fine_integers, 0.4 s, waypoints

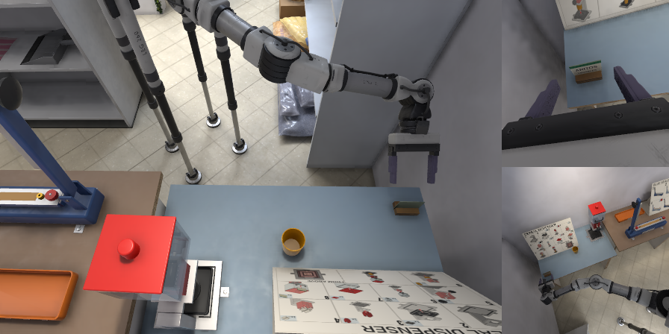R 989 181 822, 63 -50 -59, -63 -78 -1, 86. Base. Camera 1046 -357 1525, -43 28 -86, 61 79 -5
98891,18149,82153,24149,-8535,12356,8625,0,0,0

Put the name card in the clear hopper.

102167,15332,78271,24075,-8643,12330,8625,7,-3,0
